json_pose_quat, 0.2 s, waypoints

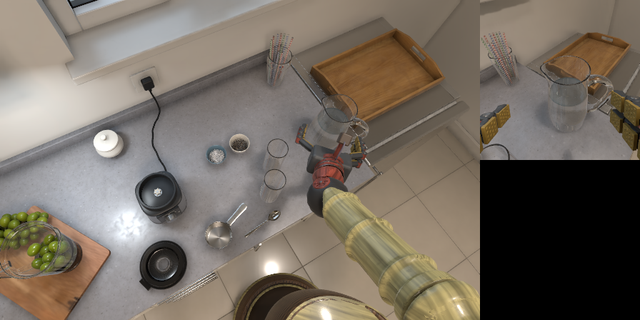R 181 -549 243, -5 -84 -53, -100 7 -1, 132. Camera 339 -102 964, 7 -39 -92, -96 -27 4
{"arm": {"position": [0.181, -0.549, 0.243], "rotation": [0.350, 0.597, -0.640, 0.333], "gripper": 0.132}}

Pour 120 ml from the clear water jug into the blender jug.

{"arm": {"position": [0.168, -0.564, 0.226], "rotation": [0.378, 0.560, -0.664, 0.321]}}
